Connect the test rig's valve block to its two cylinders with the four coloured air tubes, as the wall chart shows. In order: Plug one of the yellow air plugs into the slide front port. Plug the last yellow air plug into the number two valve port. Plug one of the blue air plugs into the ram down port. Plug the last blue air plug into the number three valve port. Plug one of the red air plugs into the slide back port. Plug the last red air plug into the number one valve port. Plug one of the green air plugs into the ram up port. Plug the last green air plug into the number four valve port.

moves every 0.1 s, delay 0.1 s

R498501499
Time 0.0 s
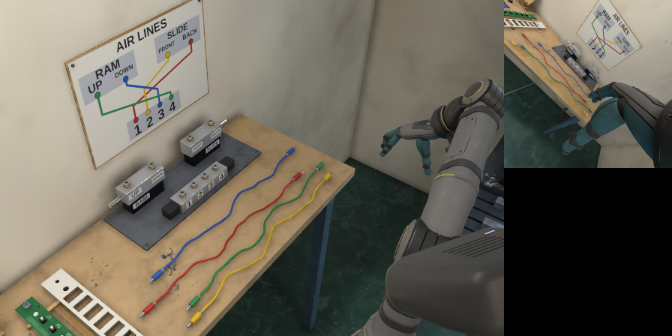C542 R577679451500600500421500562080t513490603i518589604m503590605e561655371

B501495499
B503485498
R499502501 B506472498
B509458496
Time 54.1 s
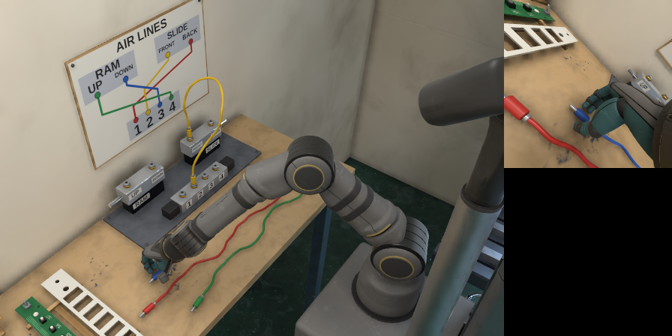C542 R441757437496600496421500562027t513519604i518560605m503559605e525659427

Rm501500500
hold
Rm501501500
Rm500501500
Rt500504500i500494500m500495500
Rm500496500
Rt500504500i500494500m500496500
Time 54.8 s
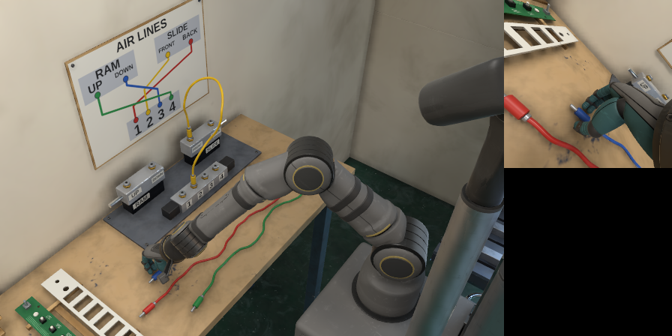C542 R441757437496600496421500562021t513522604i518556606m504556605e524659427

Rt500503500i500494499m500496500
Rt500503501i500494500m500496501
Rt500503500i500495500m500496500
Rt500504500i500496500m500495500
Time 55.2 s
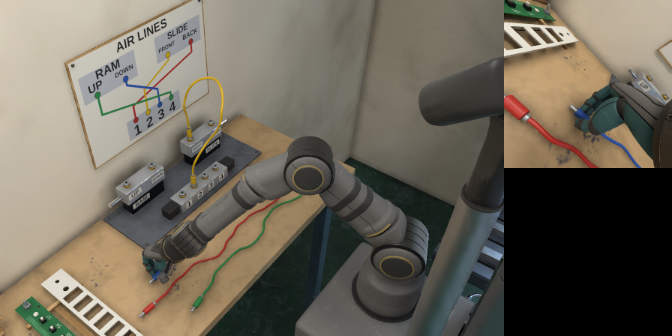C542 R441757437496600496421500562013t513525605i518549606m504552605e524659427

Rt500501500i500499500m500495500
Rm500495500
Rt500504499i500497499m499500500
Rt501512497i499492498m500499499
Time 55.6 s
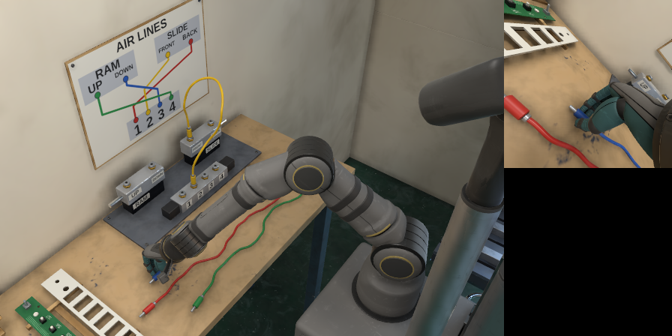C542 R441757437496600496421500562011t513525605i518549606m504548605e525659427

Rt501519494i499488496m500497498
R501498501t502520493i499487495m500495498
R500493501t502520492i499486494m500494497
R500485504502499499500t502520493
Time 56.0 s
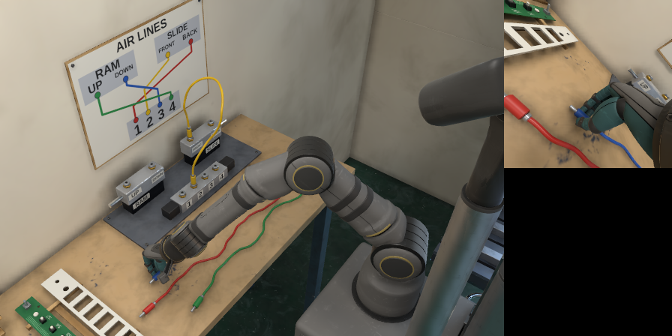C542 R441756437497600496421500562008t513527604i517548606m503549605e525659427

R499476507506497498500t502519493
R497469513512495496500
R495465520518493494500
R494464527524490491500
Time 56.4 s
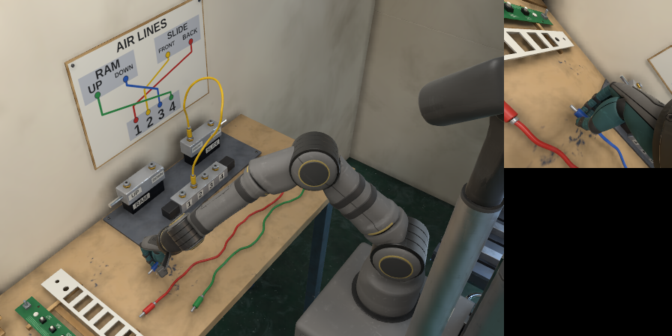C542 R440748441500600508418496557008t513527604i516548606m503548605e527657427

R493465532529489490500
R493465534531488490500
R493466534532487490500
R493468535533487489500
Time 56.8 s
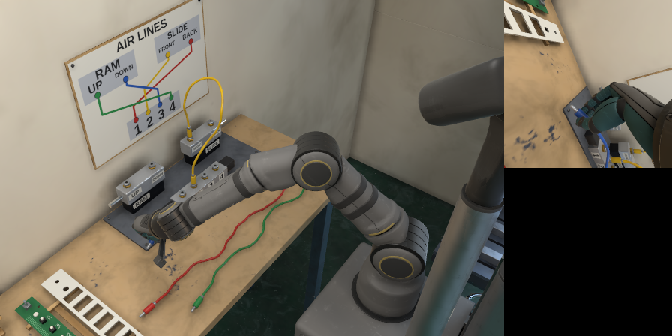C542 R438736453508591541410489543008t513527604i516548606m503548605e527656426

R493472535533487489500
R493477536533487489500
R494482537533487490500
R494486538532487490500
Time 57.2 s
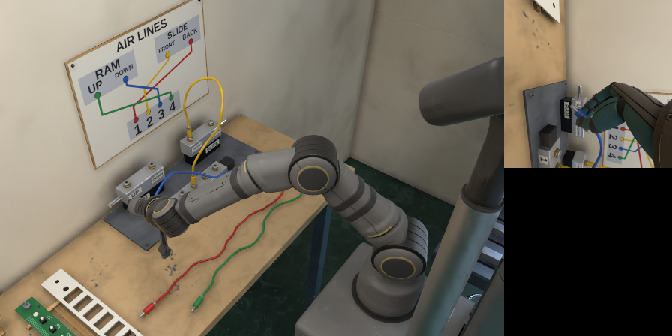C542 R435726468509563577403488521008t513527604i516548606m503548604e526658424

R494489538532488490500
R494490539532488490500
R494492539532488490500t501520493m501495498
R495494542529488491500
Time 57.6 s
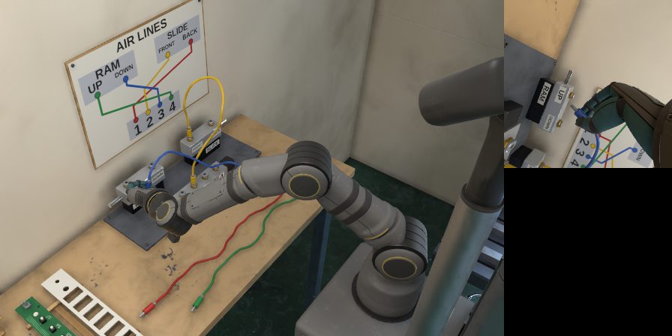C542 R433722480504535594400494506008t513527605i516548606m503548604e522661424

R495497546524490492500
R496501550518492494500
R497504553513495496500
R498507549508496497500
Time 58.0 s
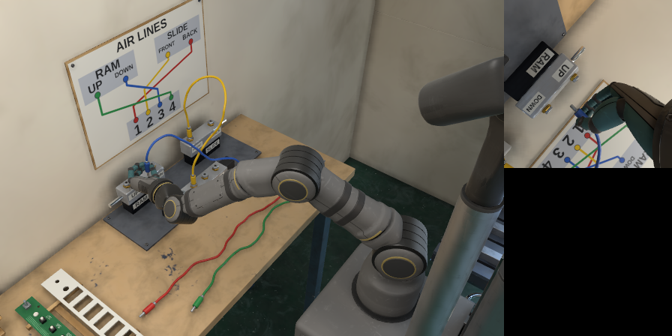C542 R431721498496510599400502495008t513527605i516548606m504548605e519667429

R499509542
R499509530502499499500
R500507518
R500504509
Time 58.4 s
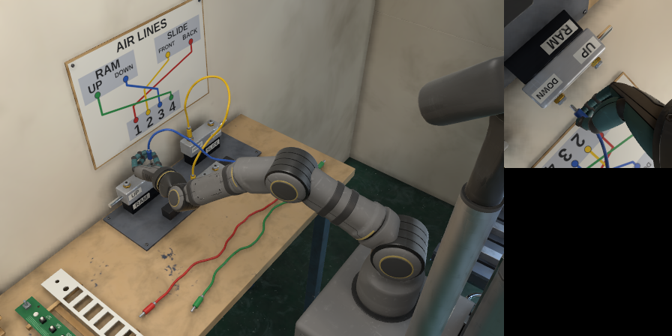C542 R430724508495507600400504494008t513527605i516548606m504548605e517673434

hold
hold
R501500500t500520492
hold
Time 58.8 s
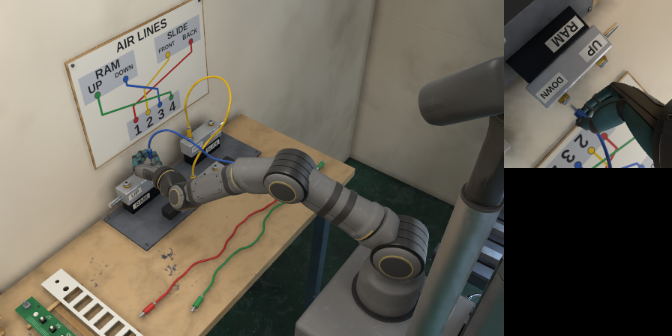C542 R430725508494507600400504494008t513527605i516548606m504548605e517673434

hold
hold
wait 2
R500500500499500500500
R500502499497500500500
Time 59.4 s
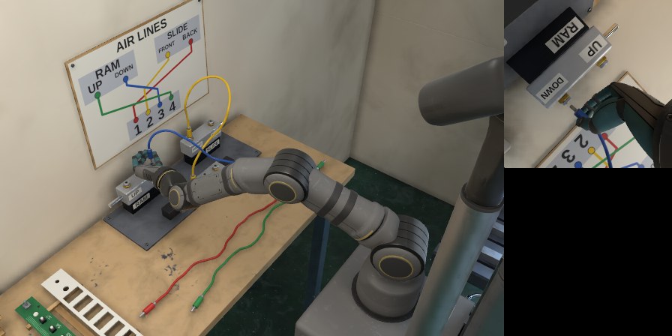C542 R430725508494507600400504494008t512527604i516548606m504548605e517673434

R500505499
R500507500
R500508501
R500507501
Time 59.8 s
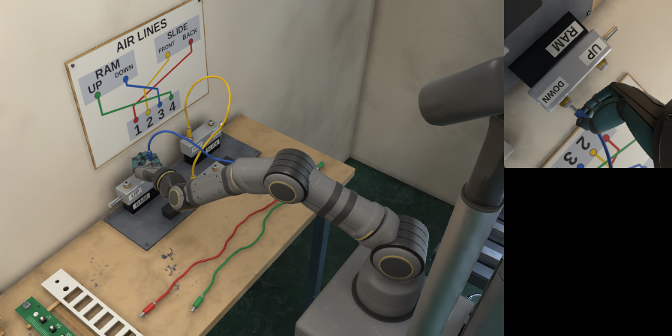C542 R430727508494510599400504494008t512527604i516548606m504548605e517674434

hold
R501503500
hold
hold
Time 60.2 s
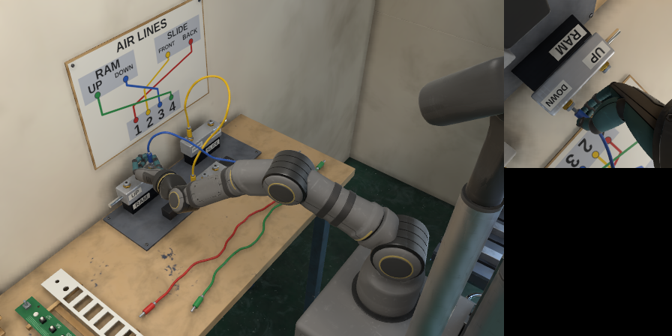C542 R430728508494509599400504494008t511527604i516548606m504548605e516675434

R502504501499500503500t503527488i500480490m500492497
R502507501499500506500t504531485i500478488m500491496
R502512501499501508500
R502514501499501509500i498479489
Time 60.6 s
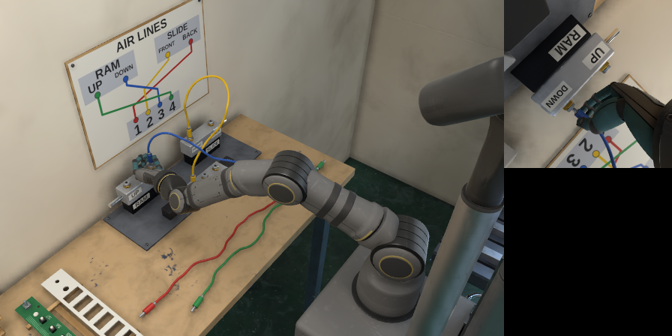C542 R430729508494509599400499494007t511528604i518547605m504548605e516676435

R502517500
R502519500499500503500
hold
R501512501t509530486m501489495
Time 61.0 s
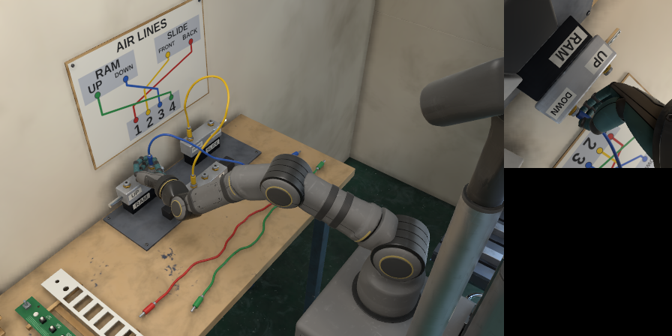C542 R430731508494508599401491495007t507528604i518547605m503549605e515679436

R501503501498500496500
R501496501498500494500
R501494500499500494500
hold
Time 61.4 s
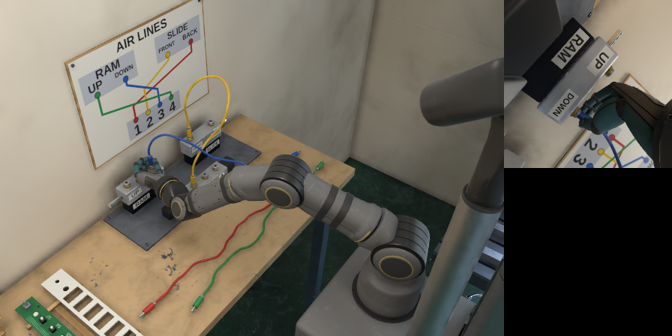C542 R430731508494510599400495495007t509528604i518547605m504549605e516677435

Rt506531485i498478489
hold
hold
Rt502517494i499488495m499495497
Rt501500500i501500500m500499500
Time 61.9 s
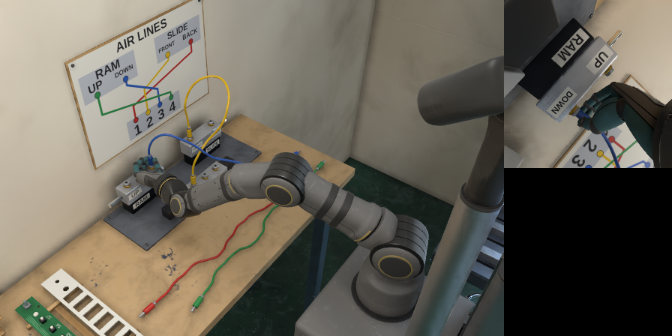C542 R430730508494510599400497495007t510528604i518548606m504549605e516677435

Rt500499500i500501500m500501500
Rt500499500i500501500m501502500
Rt499499500i499502500m500502500
R501500501t499498500i500502500m500503500
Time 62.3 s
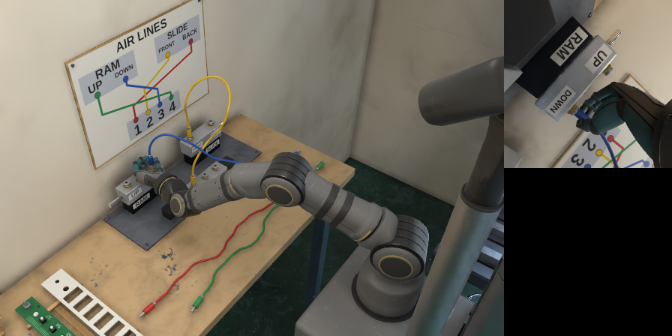C542 R430730508494509599400497495013t510525605i518551606m505552606e516676435

Rt500495500i500507499m500505500
Rt502496500m499505500
Rt502498500i500504500
Rt502500500
R501500497t501498500i499504500m500504500
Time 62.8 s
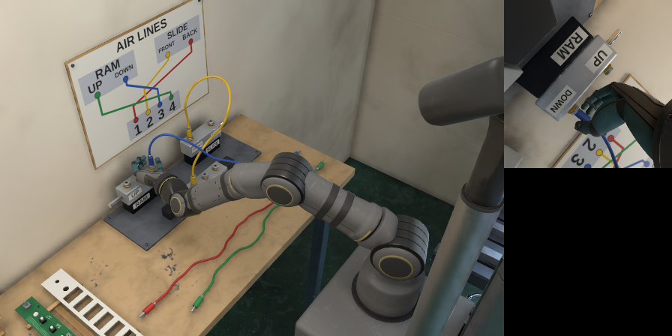C542 R430730508494509599400497495022t512521605i518556606m504556606e516676435

R501499491
R504497479
R507495465499500501500i500501500
R514493452497502502500
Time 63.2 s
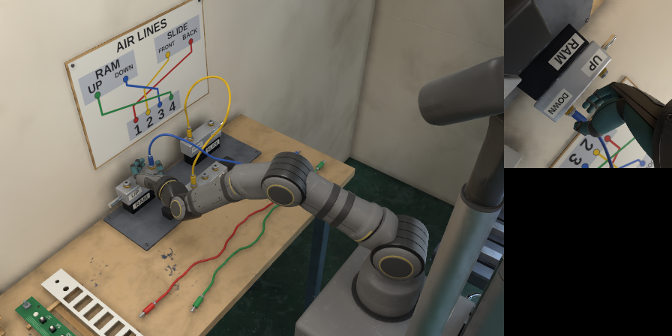C542 R431729502494510599400496495027t512520605i517560605m504560606e516673432

R523492444495504503500
R534491443493506504500
R545491448490507505500
R554492462487508506500
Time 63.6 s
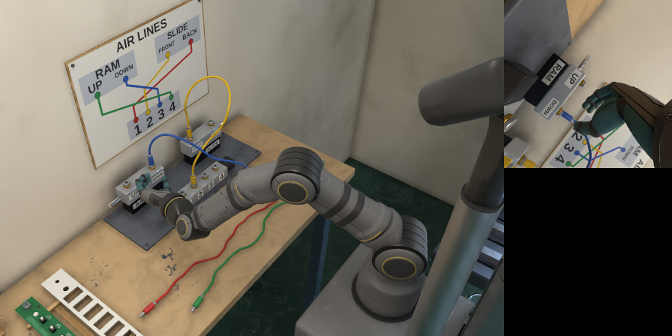C542 R441727483498517599400492500027t512520605i518560605m504560606e522662424

R560495481484509508500
R565498503481510509500
R569502523478510510500
R571504535476510510500
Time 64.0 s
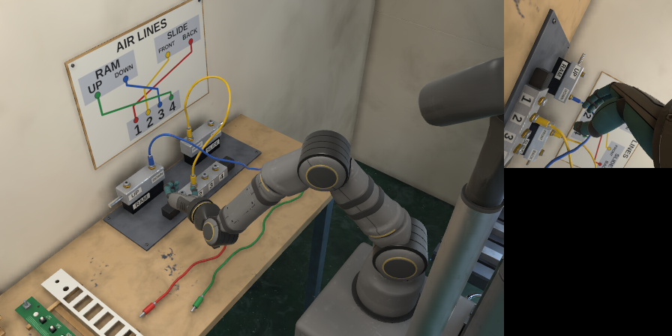C542 R462726481505537593402483512027t512520605i518560605m504560606e534650423

R573505542474510511500
R573506544474510511500
R571506545474510511500
R567508547475512511500
